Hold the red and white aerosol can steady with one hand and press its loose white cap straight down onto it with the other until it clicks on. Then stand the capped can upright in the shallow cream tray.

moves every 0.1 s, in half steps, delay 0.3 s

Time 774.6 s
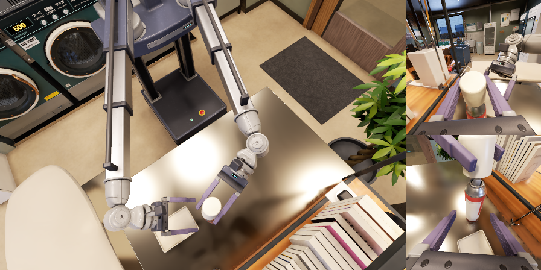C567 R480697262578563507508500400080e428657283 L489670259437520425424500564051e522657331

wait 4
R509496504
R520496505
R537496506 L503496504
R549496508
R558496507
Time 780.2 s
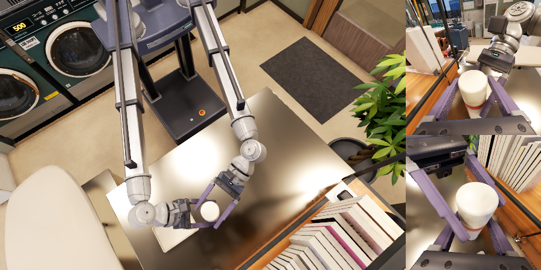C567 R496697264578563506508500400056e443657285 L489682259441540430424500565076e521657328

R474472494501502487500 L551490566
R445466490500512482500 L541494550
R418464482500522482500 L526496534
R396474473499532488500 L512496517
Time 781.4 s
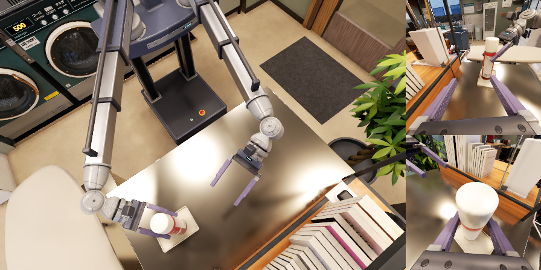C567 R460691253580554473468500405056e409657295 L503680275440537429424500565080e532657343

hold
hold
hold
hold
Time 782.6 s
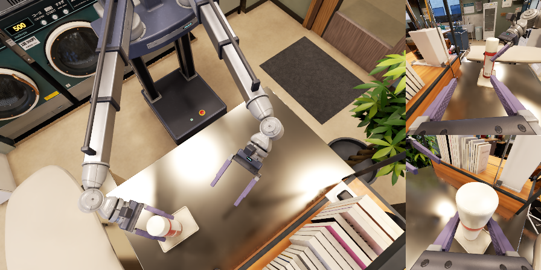C567 R459693251577557471465500406056e410657295 L503680275440537429424500565080e532657343

hold
R501498503
hold
hold
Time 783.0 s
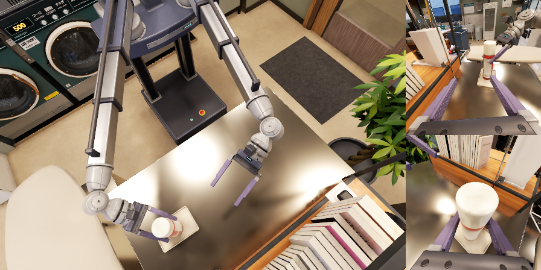C567 R461696251574561473465500406059e414657293 L503680275440537429424500565080e532657343

hold
hold
hold
hold
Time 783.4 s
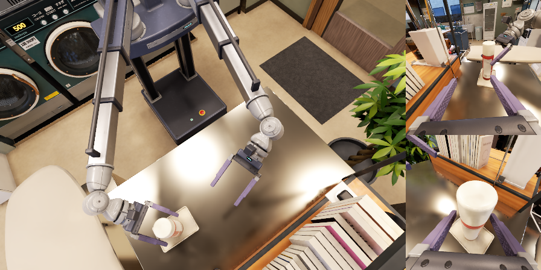C567 R461696251574561473465500406080e413657293 L503680275440537429424500565080e532657343

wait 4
R489496506
R475492510499500497500
R454488518498500495500
R440486525496500494500
R429484529496500494500
R434484529497500492500
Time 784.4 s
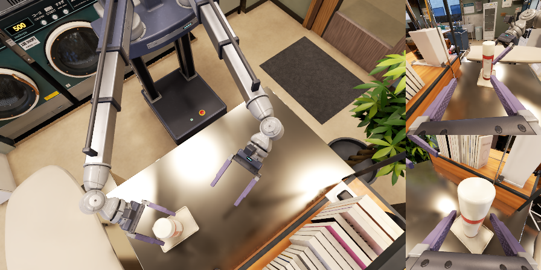C567 R458695252575560472465500406080e411657294 L503680275440537429424500565080e532657343

R446486521
R466490515
R483494508
hold
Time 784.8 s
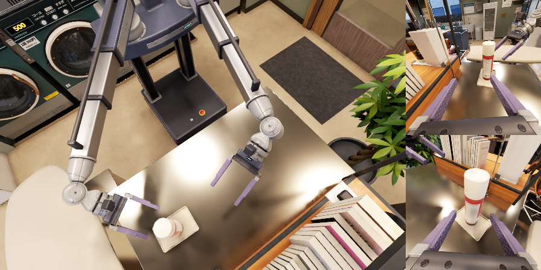C567 R443692258578556471465500406080e396657301 L503680275440537429424500565080e532657343

R501496503500500500500
hold
R501496503
hold
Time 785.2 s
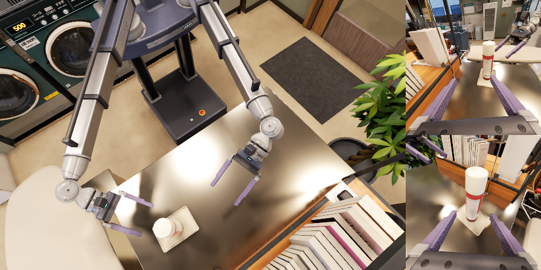C567 R441692258578555471465500406080e394657302 L503680275440537429424500565080e532657343

hold
hold
hold
hold
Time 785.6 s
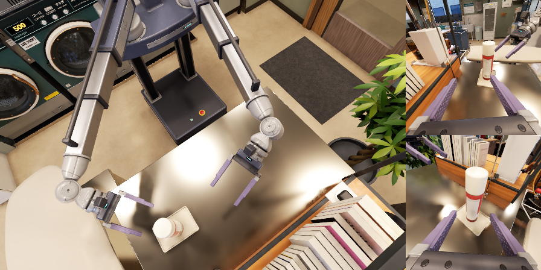C567 R441692258578555471465500406080e394657302 L503680275440537429424500565080e532657343

hold
hold
hold
hold
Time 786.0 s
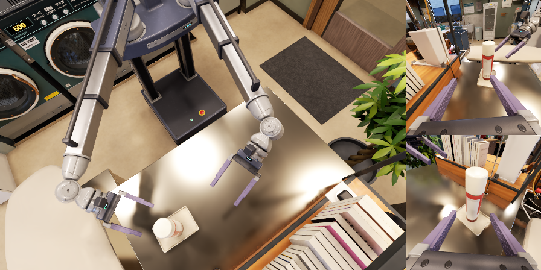C567 R441692258578555471465500406080e394657302 L503680275440537429424500565080e532657343

done
